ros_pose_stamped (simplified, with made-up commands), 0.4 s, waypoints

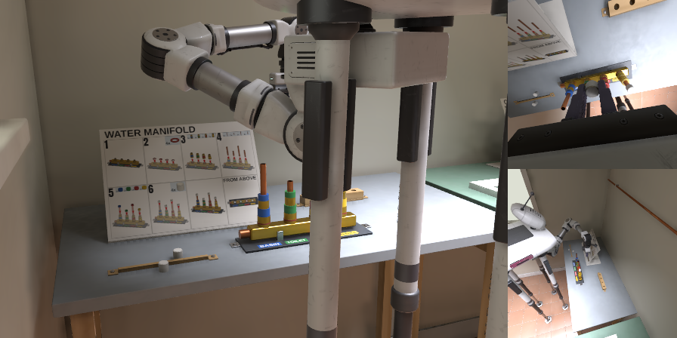R 489 -254 1106, 0 0 -100, -51 -86 0, 21. Base. Camera -281 757 1292, 65 -72 -24, -75 -66 -2
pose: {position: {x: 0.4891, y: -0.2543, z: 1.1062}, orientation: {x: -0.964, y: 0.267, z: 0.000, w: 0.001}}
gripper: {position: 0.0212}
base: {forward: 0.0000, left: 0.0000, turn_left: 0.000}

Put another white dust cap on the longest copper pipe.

pose: {position: {x: 0.4732, y: -0.2831, z: 1.0993}, orientation: {x: -0.950, y: 0.313, z: 0.000, w: 0.001}}
gripper: {position: 0.0000}
base: {forward: -0.0001, left: -0.0002, turn_left: 0.000}
